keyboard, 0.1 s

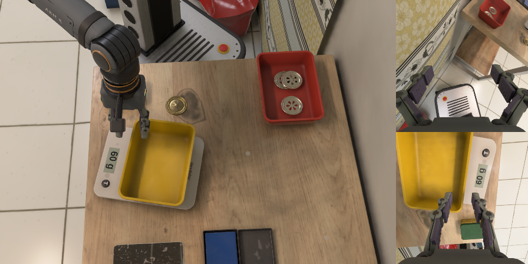R -151 862 421, -2 98 -17, -100 -1 4, 39. L 177 827 967, 23 66 -71, -78 -31 -54, 106. Camera 959, -1 90 43, 100 1 0

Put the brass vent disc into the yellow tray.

R> d13 w20 k2 z9
